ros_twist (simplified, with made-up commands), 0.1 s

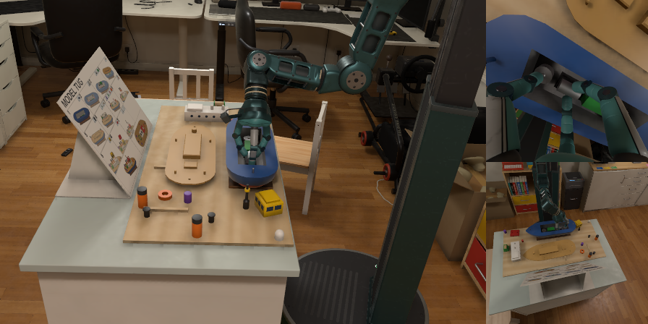R 370 174 72, 0 6 -100, 31 -95 -6, 42, tips 0 -52 153, 16 9 153, -15 8 153. Base. Camera 105 1292 716, 21 -84 -51, -96 -28 6

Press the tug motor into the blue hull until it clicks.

twist: {linear: {x: 0.000, y: 0.000, z: 0.061}, angular: {x: 0.00, y: 0.00, z: 0.00}}
gripper: {position: 0.040}
thumb: {thumb_x: 0.000, thumb_y: 0.000, thumb_z: 0.000}
index: {index_x: 0.000, index_y: 0.000, index_z: 0.000}
middle: {middle_x: 0.000, middle_y: 0.000, middle_z: 0.000}
cmd_vel: {linear: {x: 0.000, y: 0.000}, angular: {z: 0.00}}
